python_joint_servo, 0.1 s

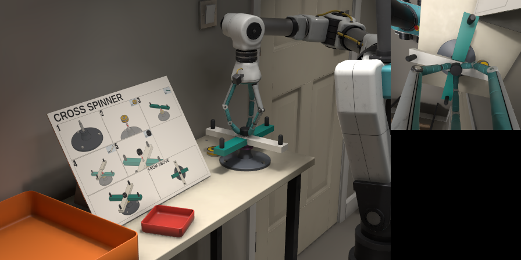R joints 100 48 -84 113 -86 97 -99, 463 -140 898, 0 0 -100, 96 -29 0, 27, tips 0 -19 199, 17 12 199, -17 10 200. Torso joints 246. Base. Camera -398 1278 1476, 56 -76 -33, -81 -59 -1
arm.servo_j([1.749, 0.843, -1.468, 1.967, -1.497, 1.691, -1.723])
arm.gripper.move(0.027)
arm.move_thumb(0.000, -0.019, 0.199)
arm.move_index(0.017, 0.012, 0.199)
arm.move_middle(-0.017, 0.010, 0.200)
torso.move(0.246)
base.move(0.000, 0.000, 0.000)

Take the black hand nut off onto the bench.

arm.servo_j([1.731, 0.842, -1.442, 1.963, -1.496, 1.705, -2.388])
arm.gripper.move(0.012)
arm.move_thumb(0.000, -0.007, 0.195)
arm.move_index(0.003, -0.001, 0.193)
arm.move_middle(0.001, 0.001, 0.193)
